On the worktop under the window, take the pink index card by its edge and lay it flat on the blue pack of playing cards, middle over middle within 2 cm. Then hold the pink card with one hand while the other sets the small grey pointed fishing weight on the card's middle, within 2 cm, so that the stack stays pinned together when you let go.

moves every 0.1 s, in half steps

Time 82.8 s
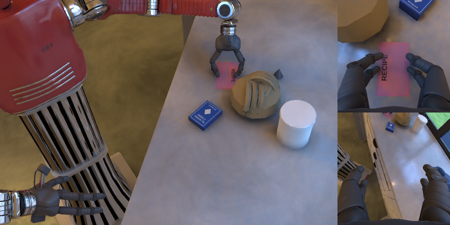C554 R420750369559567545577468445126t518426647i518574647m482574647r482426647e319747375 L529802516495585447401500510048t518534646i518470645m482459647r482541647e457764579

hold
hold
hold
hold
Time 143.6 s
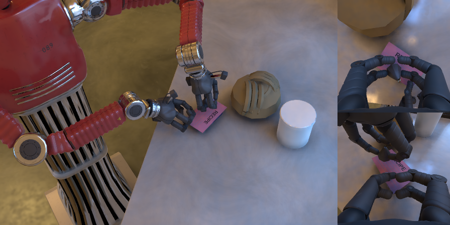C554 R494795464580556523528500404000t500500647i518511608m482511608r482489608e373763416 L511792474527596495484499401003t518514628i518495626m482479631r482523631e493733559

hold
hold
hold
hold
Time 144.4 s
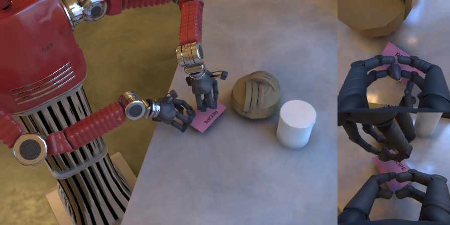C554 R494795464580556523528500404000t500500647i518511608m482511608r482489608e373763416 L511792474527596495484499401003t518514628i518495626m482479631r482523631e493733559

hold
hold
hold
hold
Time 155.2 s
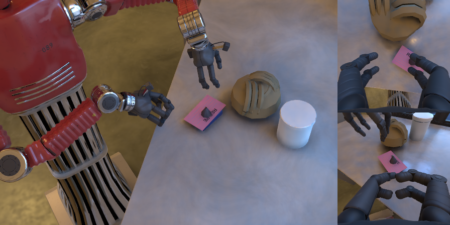C554 R477778459579556524529500404000t500500647i518511608m482511608r482489608e362762402 L514774488527596496484500401069t518542645i518457645m482457645r482543645e485739569

hold
hold
hold
hold
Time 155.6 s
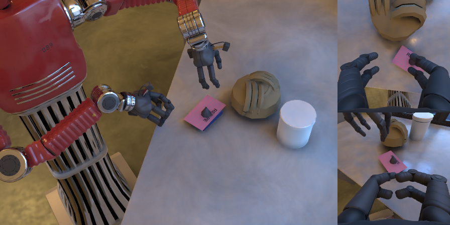C554 R477778459579556524529500404000t500500647i518511608m482511608r482489608e362762402 L514774488527596496484500401069t518542645i518457645m482457645r482543645e485739569

hold
hold
hold
hold
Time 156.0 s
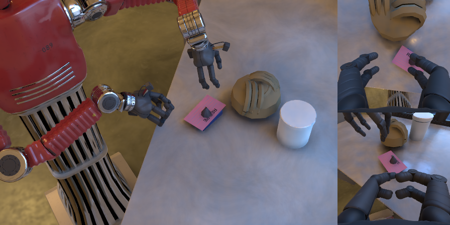C554 R477778459579556524529500404000t500500647i518511608m482511608r482489608e362762402 L514774488527596496484500401069t518542645i518457645m482457645r482543645e485739569

hold
hold
hold
hold
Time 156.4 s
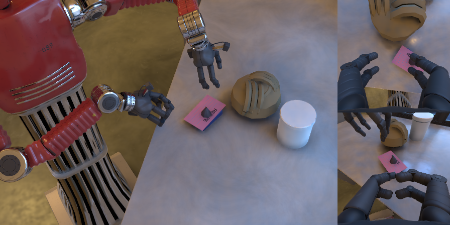C554 R477778459579556524529500404000t500500647i518511608m482511608r482489608e362762402 L514774488527596496484500401069t518542645i518457645m482457645r482543645e485739569

hold
hold
hold
hold
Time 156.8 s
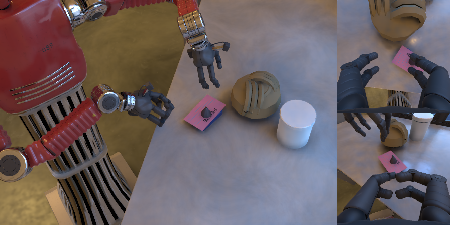C554 R477778459579556524529500404000t500500647i518511608m482511608r482489608e362762402 L514774488527596496484500401069t518542645i518457645m482457645r482543645e485739569

done
